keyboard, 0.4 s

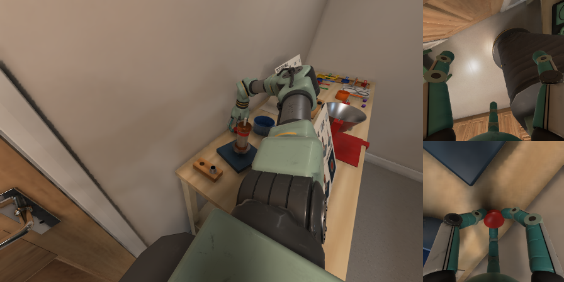R 138 528 701, -5 100 7, -73 -8 68, 30, tips 0 -22 146, 20 12 146, -20 12 146. L -293 329 -68, 0 100 0, 52 0 85, 142, tips 0 82 147, 71 -41 147, -71 -41 147. Base. Head -59 41. Camera 550, 0 66 75, 100 0 0

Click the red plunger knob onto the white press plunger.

R> d3 r38 s3 x15 thumb 0 2 -1 index -1 -1 -1 middle 2 -1 -2
